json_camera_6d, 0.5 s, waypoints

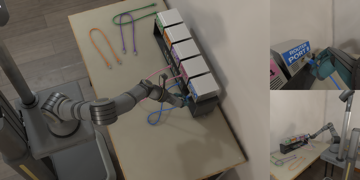R 235 39 1570, 69 -12 72, 55 73 -41, 0, tips 14 33 90, 16 46 92, 6 37 53. Base. Camera 2351, 2 -45 -89
{"arm": {"position": [0.235, 0.039, 1.570], "rotation": [0.474, -0.677, -0.563, 0.553, 0.726, -0.408], "gripper": 0.000, "thumb": [0.014, 0.033, 0.090], "index": [0.016, 0.046, 0.092], "middle": [0.006, 0.037, 0.053]}, "base": [0.000, 0.000, 0.000]}

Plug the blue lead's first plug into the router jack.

{"arm": {"position": [0.220, 0.044, 1.568], "rotation": [0.474, -0.677, -0.563, 0.553, 0.726, -0.408], "gripper": 0.000, "thumb": [0.019, 0.059, 0.066], "index": [0.023, 0.020, 0.067], "middle": [0.006, 0.037, 0.053]}, "base": [0.000, 0.000, 0.000]}
